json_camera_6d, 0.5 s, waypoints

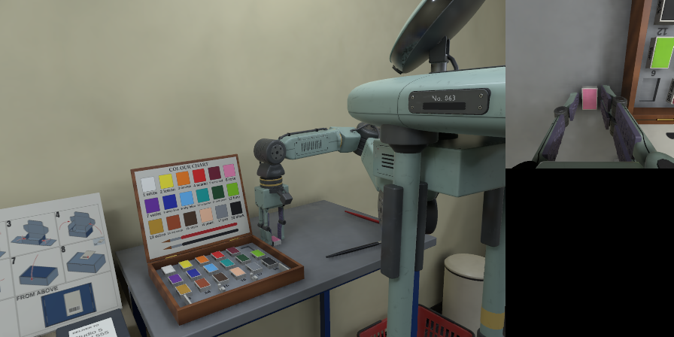R 60 193 1016, 6 98 20, -87 15 -48, 37. Base. Camera 422, -6 -98 -20
{"arm": {"position": [0.060, 0.193, 1.016], "rotation": [0.496, 0.148, -0.856, -0.867, 0.147, -0.477], "gripper": 0.037}, "base": [0.000, 0.000, 0.000]}

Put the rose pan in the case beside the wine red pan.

{"arm": {"position": [0.060, 0.192, 1.016], "rotation": [0.496, 0.148, -0.856, -0.867, 0.147, -0.477], "gripper": 0.015}, "base": [0.000, 0.000, 0.000]}
